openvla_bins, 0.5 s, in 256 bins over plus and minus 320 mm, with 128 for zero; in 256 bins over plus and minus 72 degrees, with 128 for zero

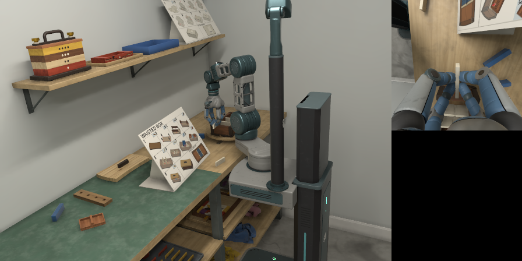R 111 -44 1998, 9 94 34, -36 -29 89, 11, tips 0 -13 157, 17 0 157, 0 17 156, -14 0 157. Base. Camera 817, -9 -93 -35

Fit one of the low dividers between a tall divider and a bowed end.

148 115 168 129 138 132 0 128 128 128 128 128 128 128 128 128 128 128 128 128 128 128
